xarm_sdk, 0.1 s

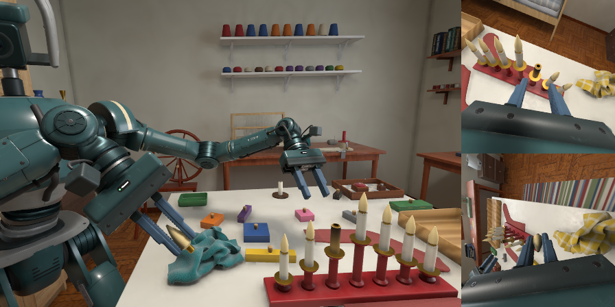R 529 -2 1019, 61 29 -74, -36 -73 -58, 17. L 636 365 984, 52 -52 -68, -70 -71 1, 42. Base. Camera 755 -227 1206, -52 83 -20, 85 52 -3
right.set_servo_cartesian([528.5, -2.1, 1019.3, -141.7, -19.6, -41.3])
right.set_gripper_position(131)
left.set_servo_cartesian([636.2, 364.7, 984.4, 179.6, -47.2, -44.2])
left.set_gripper_position(323)
base.move(0.0, 0.0, 0.0)

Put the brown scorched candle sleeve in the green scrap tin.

right.set_servo_cartesian([528.5, -2.1, 1019.4, -141.7, -19.6, -41.3])
right.set_gripper_position(109)
left.set_servo_cartesian([639.0, 361.8, 979.4, 179.6, -47.2, -44.2])
